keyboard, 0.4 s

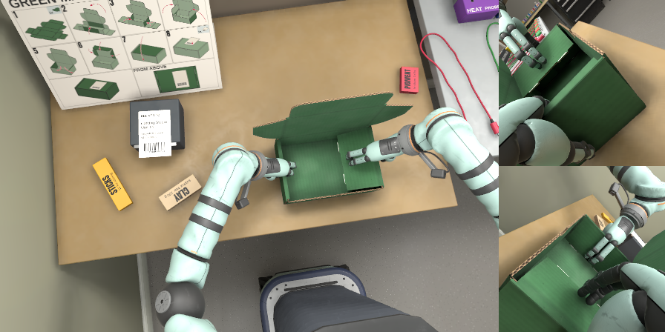R 277 921 199, -5 100 -1, -100 -5 -8, 65, tips 12 1 105, 18 78 106, 3 78 105. L 62 970 172, 1 100 0, -97 1 -22, 6, tips 13 -44 103, 17 -62 105, 4 -64 104. Base. Camera 1810, 0 98 20, 100 0 0

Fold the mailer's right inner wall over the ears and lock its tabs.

R> a4 f10 w3 l2 x8 thumb 0 4 0 index 0 -3 0 middle 0 -4 0 L> x6
